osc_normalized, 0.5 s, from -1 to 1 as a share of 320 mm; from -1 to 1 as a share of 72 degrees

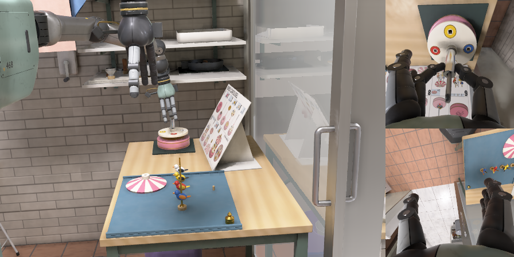R 475 -152 443, 0 0 -100, 0 100 0, 126, tips 0 -75 145, 23 74 147, 0 74 147, -23 74 147. L 453 742 152, 19 -4 -98, 0 100 -4, 16, tips 0 18 144, 23 -79 145, 0 -15 146, -23 -78 145. Base. Camera 634 -1064 591, -5 96 -27, 100 4 -4

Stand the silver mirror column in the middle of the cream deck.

[0.000, 0.000, 0.000, 0.000, 0.000, 0.000, -1.00, 0.000, 0.000, 0.000, 0.000, 0.000, 0.000, 0.000, 0.000, 0.000, 0.000, 0.000, 0.000, 0.001, -0.001, -0.016, -0.002, -0.007, 0.000, 0.98, 0.000, 0.019, 0.009, 0.000, 0.000, 0.000, 0.000, -0.030, 0.014, 0.000, 0.000, 0.000, 0.000, 0.000, 0.000]
